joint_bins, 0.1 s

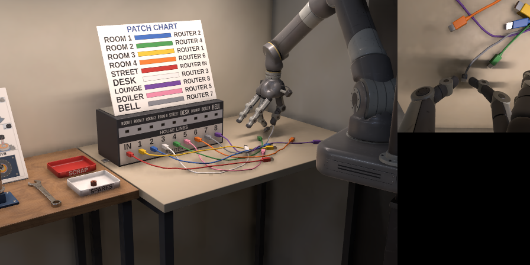R joints 48 39 22 94 -33 54 -103, 583 -314 57, 7 -3 -100, 32 95 0, 21, tips 0 -23 176, 30 125 157, 0 21 178, -30 125 157. Torso joints 772. Base. Camera -402 1374 604, 59 -75 -29, -78 -62 0

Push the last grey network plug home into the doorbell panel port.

128 129 129 127 127 128 125 38 128 128 128 128 128 128 128 128 128 128 128 128 128 128 128 128
